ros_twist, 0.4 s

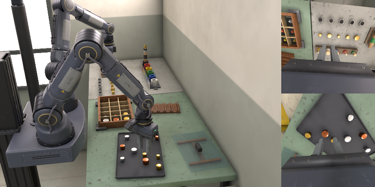R 428 -241 75, 0 0 -100, -71 70 0, 29. L 323 517 186, 0 0 -100, 0 100 0, 14. Base. Camera 291 -1314 840, 11 90 -43, 99 -13 -3

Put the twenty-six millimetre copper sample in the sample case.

right_twist: {linear: {x: 0.001, y: -0.021, z: -0.046}, angular: {x: 0.00, y: 0.00, z: 0.00}}
right_gripper: {position: 0.029}
left_twist: {linear: {x: 0.000, y: 0.000, z: 0.000}, angular: {x: 0.00, y: 0.00, z: 0.00}}
left_gripper: {position: 0.014}
cmd_vel: {linear: {x: 0.000, y: 0.000}, angular: {z: 0.000}}
